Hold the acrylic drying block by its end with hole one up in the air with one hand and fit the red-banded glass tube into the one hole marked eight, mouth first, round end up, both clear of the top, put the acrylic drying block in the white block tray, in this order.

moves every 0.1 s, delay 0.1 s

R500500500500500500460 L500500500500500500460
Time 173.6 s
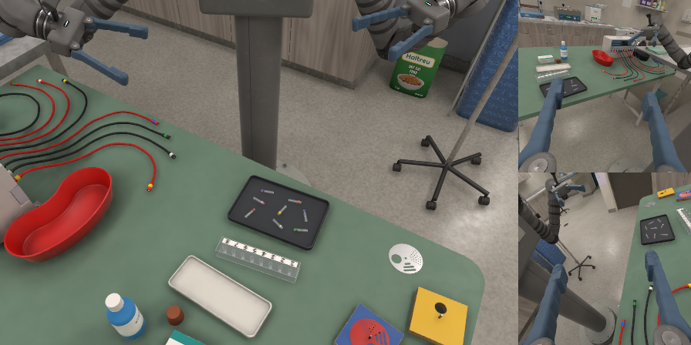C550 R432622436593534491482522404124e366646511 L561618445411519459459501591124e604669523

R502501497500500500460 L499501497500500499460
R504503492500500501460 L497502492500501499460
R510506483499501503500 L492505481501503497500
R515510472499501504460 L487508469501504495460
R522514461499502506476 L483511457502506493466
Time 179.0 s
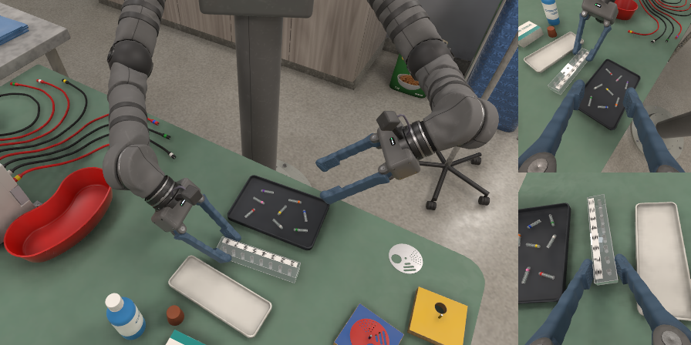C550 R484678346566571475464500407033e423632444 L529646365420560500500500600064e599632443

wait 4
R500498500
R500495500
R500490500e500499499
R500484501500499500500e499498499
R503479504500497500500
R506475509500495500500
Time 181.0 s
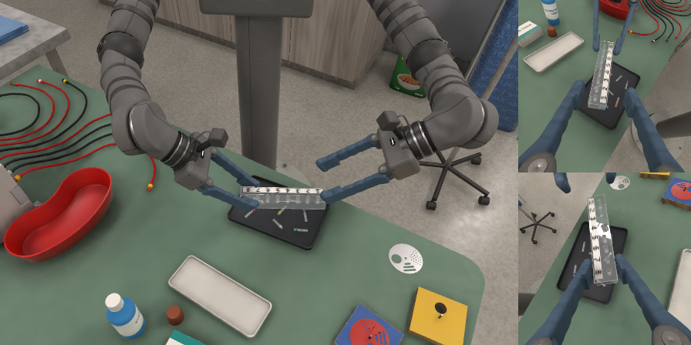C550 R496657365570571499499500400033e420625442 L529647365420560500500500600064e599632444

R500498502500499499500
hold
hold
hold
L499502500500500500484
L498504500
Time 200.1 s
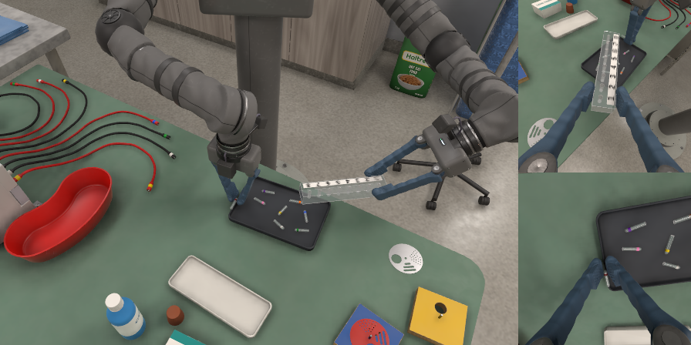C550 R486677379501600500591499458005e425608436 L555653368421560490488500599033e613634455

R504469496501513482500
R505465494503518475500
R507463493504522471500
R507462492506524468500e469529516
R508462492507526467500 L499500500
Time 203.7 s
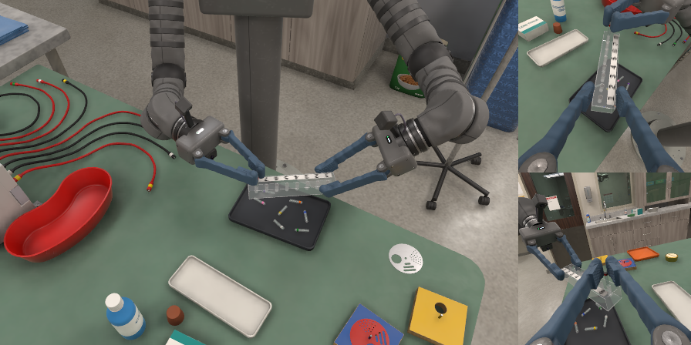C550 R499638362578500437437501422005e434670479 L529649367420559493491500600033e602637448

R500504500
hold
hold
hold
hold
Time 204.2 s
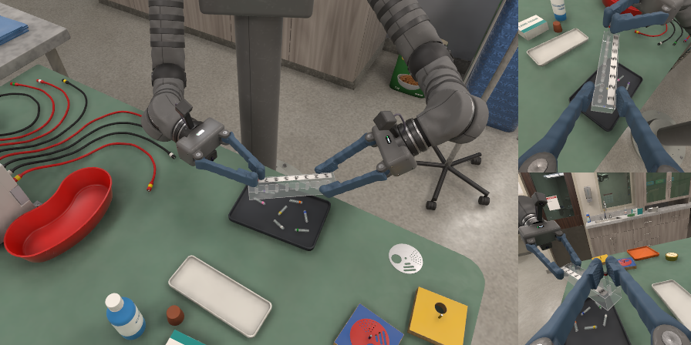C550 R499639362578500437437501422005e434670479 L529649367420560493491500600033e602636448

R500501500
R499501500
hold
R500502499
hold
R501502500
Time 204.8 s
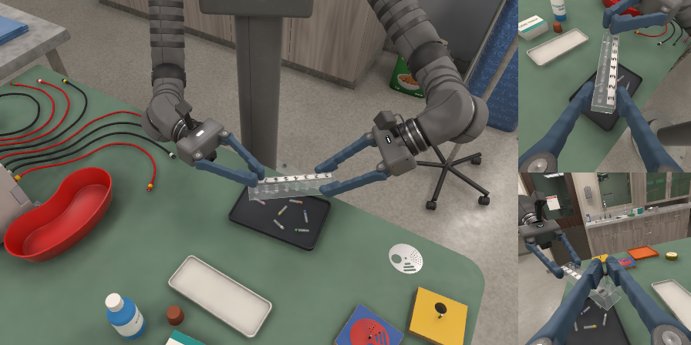C550 R499639362578500437437501422005e434670479 L529649367420560493491500600033e602636448

R501502501
hold
R500502501
hold
R500501500
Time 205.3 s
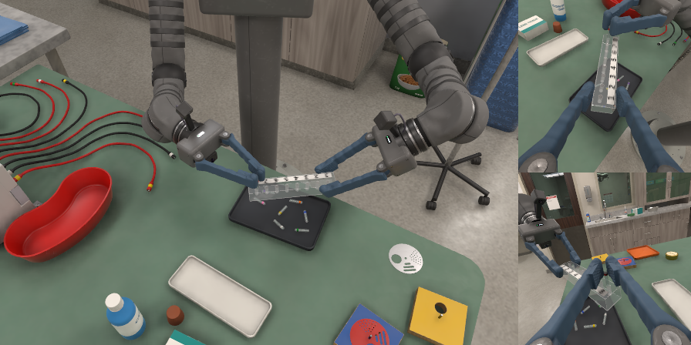C550 R499640362578500437437501422005e434670479 L529649367420560493491500600033e602636448

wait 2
R500499500 L500500500499500502500
R499498500 L500501500
R499497500 L500503500499500504500e496509504
R499497500 L500505500499500505500
hold
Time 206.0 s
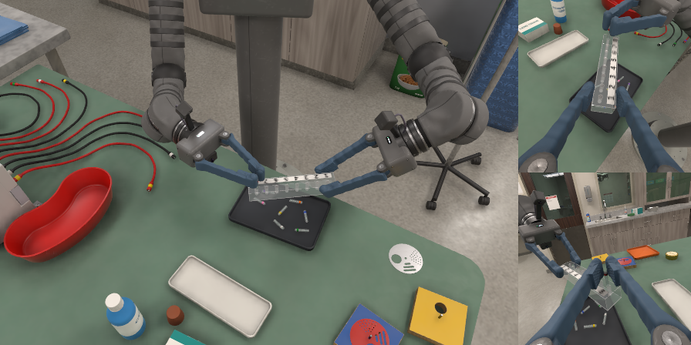C550 R499640362578500437437501422005e434670479 L529649367419558493491500600033e602637449

hold
hold
hold
R499501500
R499502500
R499503500
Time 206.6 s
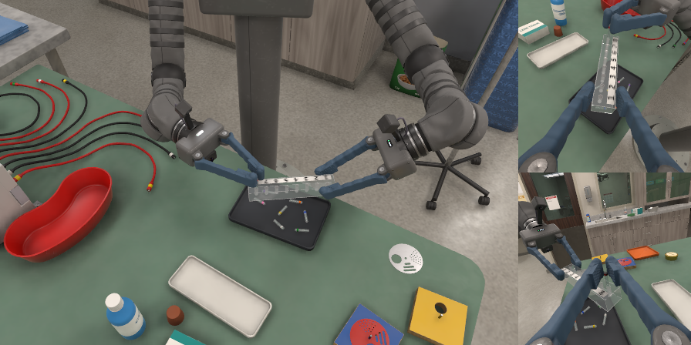C550 R499639362578500437437501422005e433670479 L529651367417556492491501600033e601640450

R500503500
R500503500
R500503500
R500503500
L500499500500500501500
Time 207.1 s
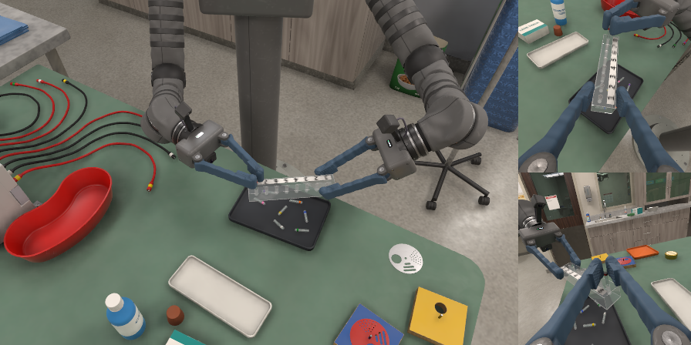C550 R499640362578500437437501422005e433670479 L529651367417556492491501600033e601639450

hold
hold
hold
R500502500
R500504500
R500507500
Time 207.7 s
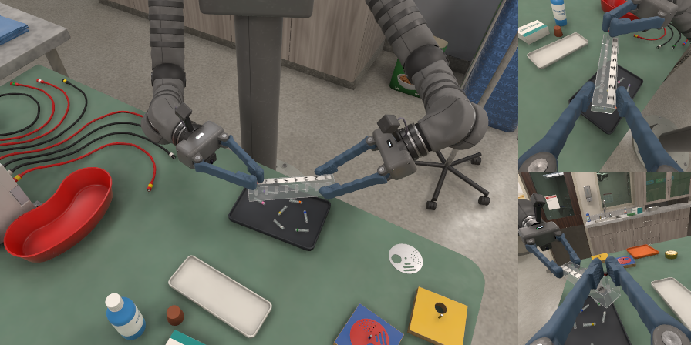C550 R499641362578500437437501422005e433670480 L529651367417555492491501600033e601640450

R500507500
R500507500
R500506500
hold
hold
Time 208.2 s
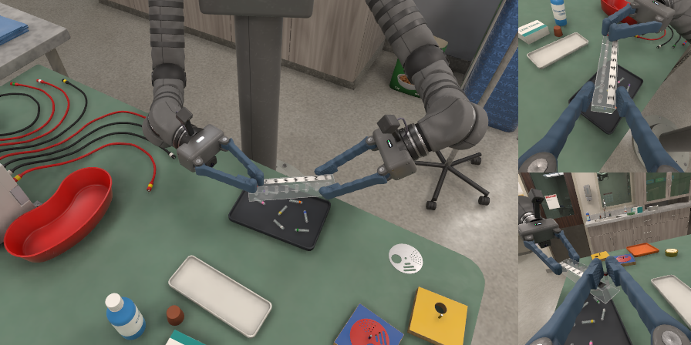C550 R499644362578500437437501422005e433671481 L529651367417555492491501600033e601640450

hold
hold
R500500500500500500516
hold
hold
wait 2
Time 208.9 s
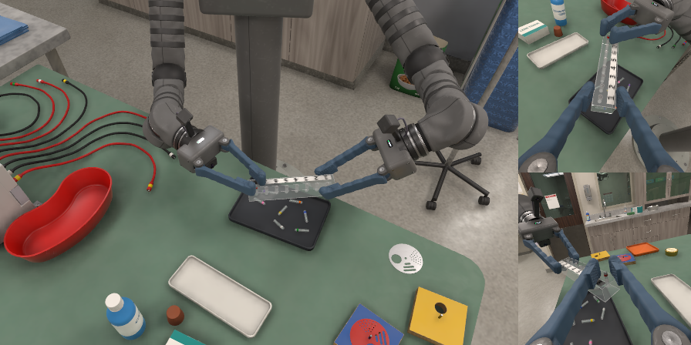C550 R499644362578500437437501422022e433671481 L529651367417555492491501600033e601640450

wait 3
R500498500500499501534
R501496501500498502500
R501494501501495505500
R502493501502492508500
R502493501504486513500
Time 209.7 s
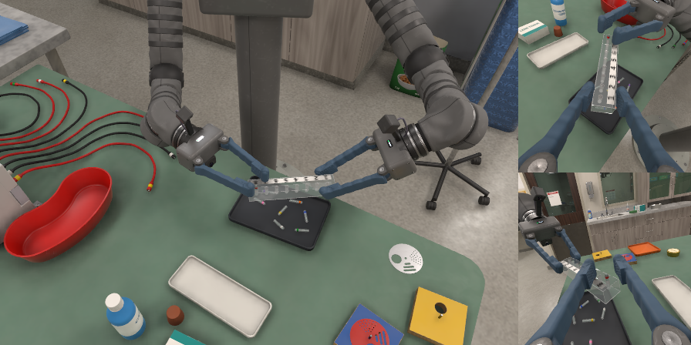C550 R499643362580504440440499420053e430669478 L529651367417555492491501600033e601640450

R502494502506482518500
R502496503507478522500e464451449
R501499504508475524500e469441445
R501500504508474526500
R500499504508473526500
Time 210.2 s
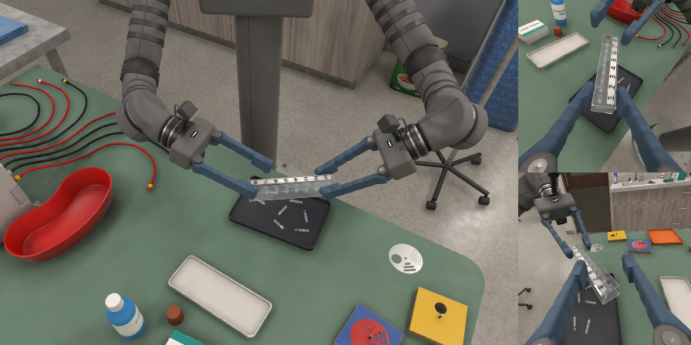C550 R501641363589529464464493407056e419655463 L529651367417555492491501600033e601640450

R499499503508474526500
R499500503508475525500
R498503503507478522500
R498507503505482519500
R498513502503488513500
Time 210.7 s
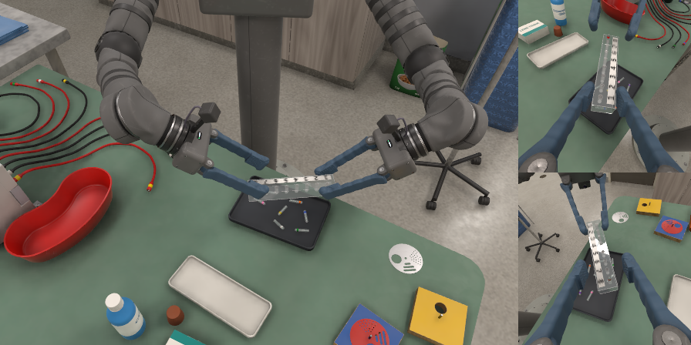C550 R501643364578562501503498400056e420620440 L529651367417555492491501600033e601640450

R498518501502493508492
R499520500
R500518500
R501513500
R501509500
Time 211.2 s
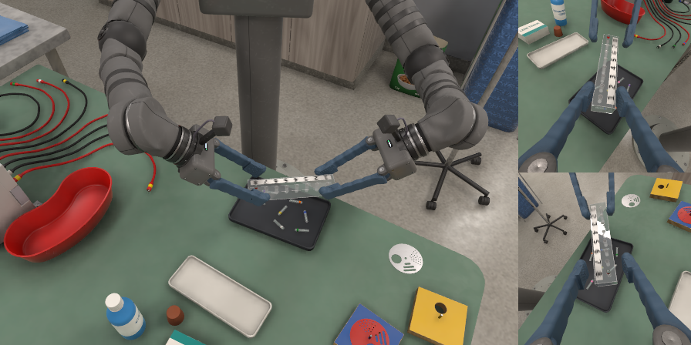C550 R500649365574567507509500400048e424617438 L529651367417555492491501600033e601640450

hold
R500502500
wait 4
R500500500500500500460
R500500500500500500460
R500500500500500500460
hold
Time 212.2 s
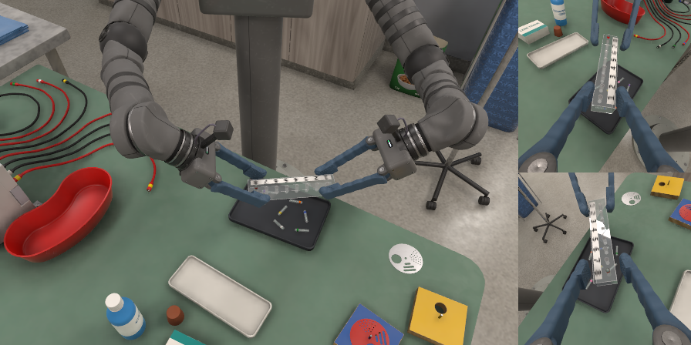C550 R500651365574567507509500400048e424617438 L529651367417555492491501600033e601640450

hold
R500500500500500500465
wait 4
L500500500500500500525
hold
hold
hold
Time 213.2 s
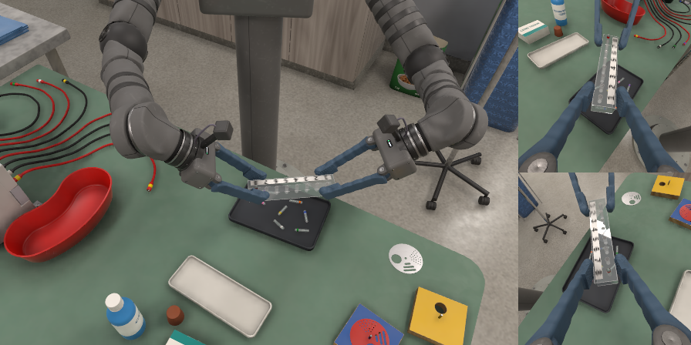C550 R500651365574567507509500400033e425617438 L529651367417555492491501600033e601640450

hold
hold
R500499500500500500500
hold
hold
L502498500
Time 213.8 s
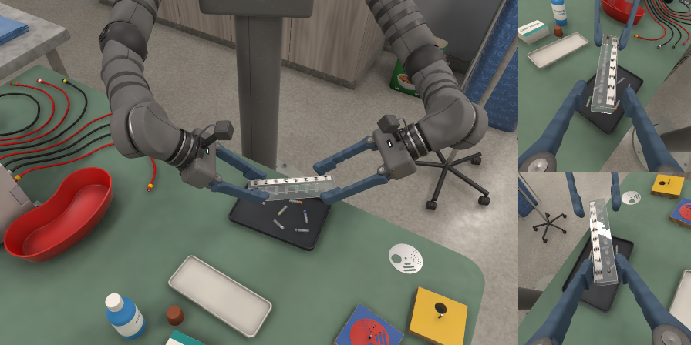C550 R500651365573568507509500400033e425617438 L529651367417555492491501600058e601640450

L504496501
L508491501
R498500498500501500500 L512487501500500499500
R494503494500504500500 L517483501501500497500
R488505488500508500500 L522481502501500494500
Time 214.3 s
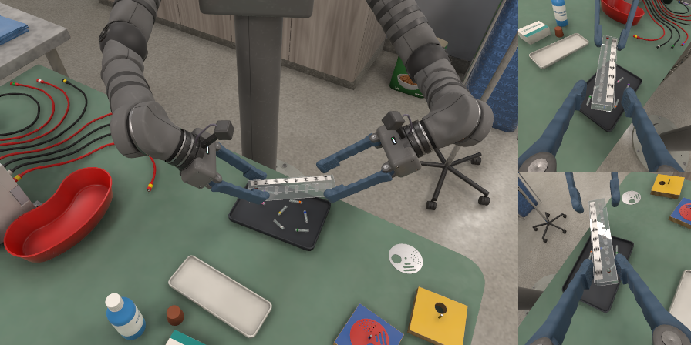C550 R500651364573568507509500400033e424617438 L532648367417556492491501600058e603637450

R480509480500514499500 L528480502501500491500
R474512474500518499500 L531481503501500487500
R468515469500522499500e486519510 L531483503501500486500
R465516466500523500500 L529485503502500486500
R464517465499524500500 L523489502502500488500
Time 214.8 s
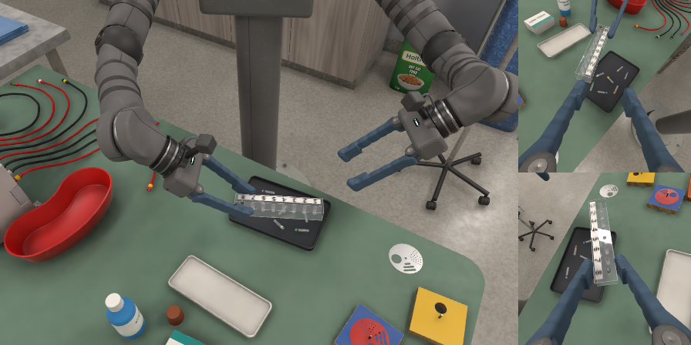C550 R492654356573568493490500400033e420621440 L542641368425566493491501600058e609628449

R464517464499525500500 L517492501501500491500
R464518465499525500500
R465517466499524500500 L504498501
R467519468500521500500
R469521471500517500500
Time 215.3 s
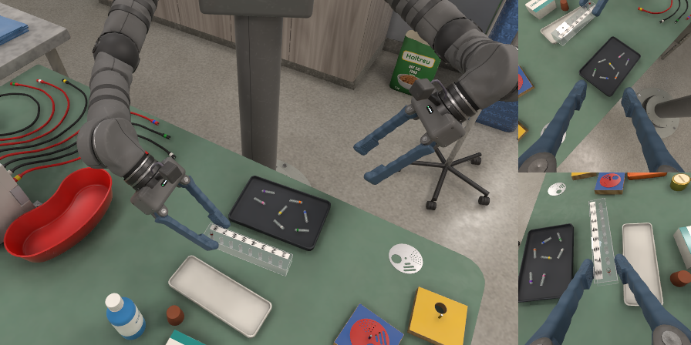C550 R477662341565568467455500411033e416627444 L548638369433574494491500600058e612621447

R475524476500512500500
R480525481499508500500
R486524486
R491522491
R494518495
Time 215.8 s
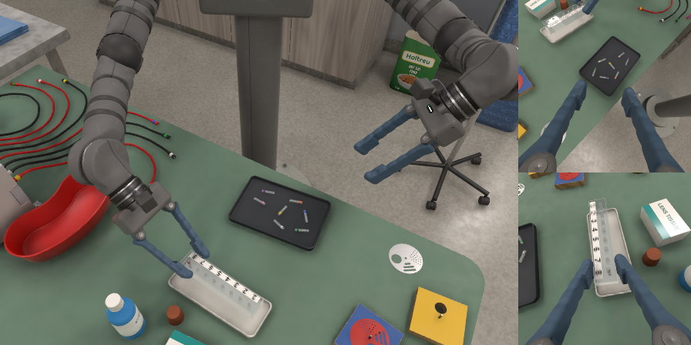C550 R468672332560568458443500418033e420627442 L548638369433574494491500600058e612621447

R497514497
R499509499
R500506500
hold
hold
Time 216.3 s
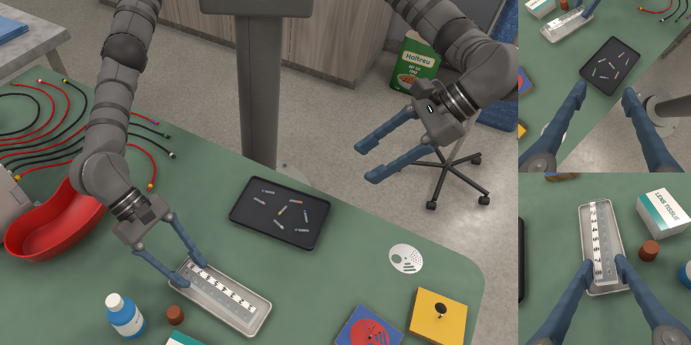C550 R467676331560568458442500418033e422626442 L548638369433574494491500600058e612621447

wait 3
R499502500500500500510
R499502500500500500507
hold
hold
R500500500
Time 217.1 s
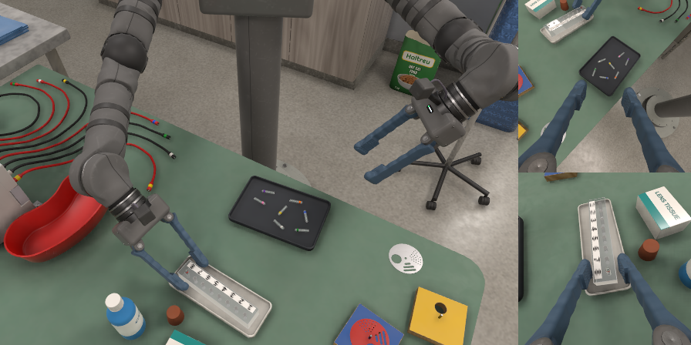C550 R467677331560567457442500418042e422626442 L548638369433574494491500600058e612621447

hold
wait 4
R500498500
R500495500500500500526
R500489500
R499483501
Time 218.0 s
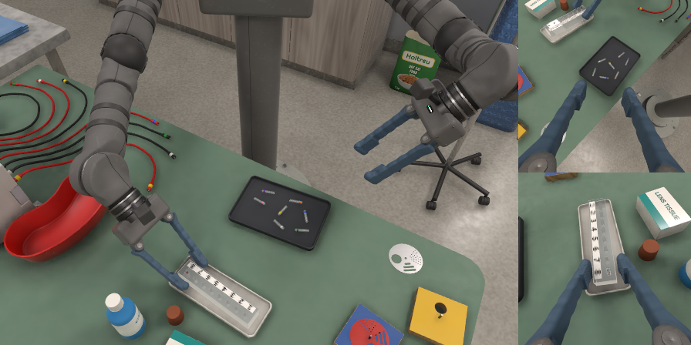C550 R467677331560567457442500418040e421627442 L548638369433574494491500600058e612621447

R498475503501500501500
R495468507e484499503
R492462513502500502500e478500506
R489460519503500504500
R488462523503499505500
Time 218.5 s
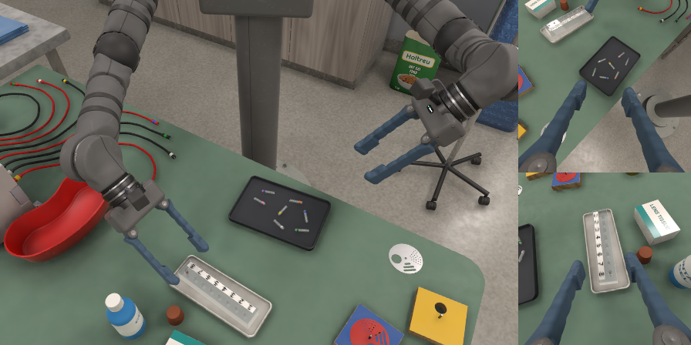C550 R465666333559569458442500419066e416626443 L549638369433574494491500600058e612621447

R488466524504499505500
R490474521503499504500
R493481515
R496490509502500501500
R498495504
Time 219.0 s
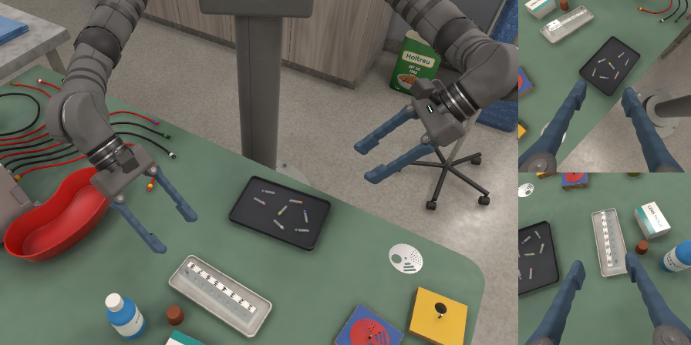C550 R461653341555574460442499418066e405624446 L548638369433574494491500600058e612621447

hold
hold
hold
hold
hold
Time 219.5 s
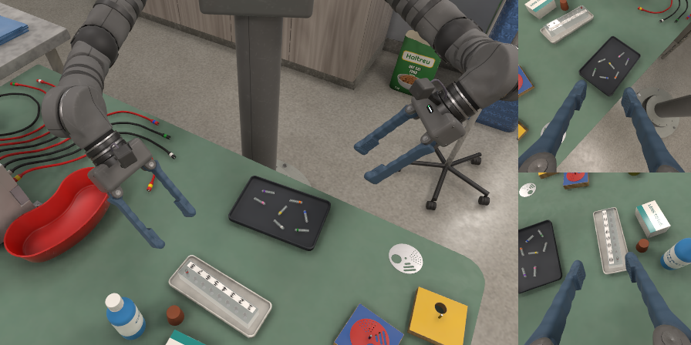C550 R460652342555574461442500418066e404624446 L548638369433574494491500600058e612621447

hold
hold
hold
hold
hold
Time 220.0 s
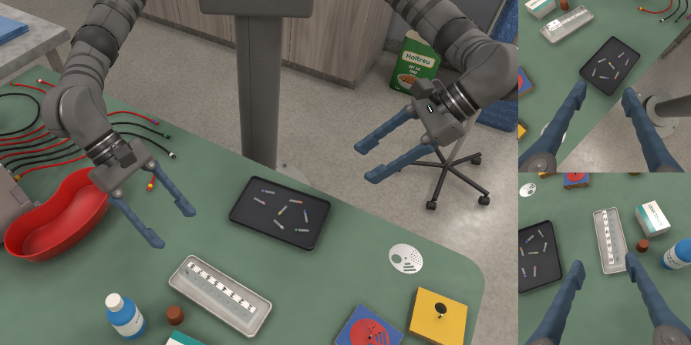C550 R460652342555574461442500418066e404624446 L548638369433574494491500600058e612621447

done
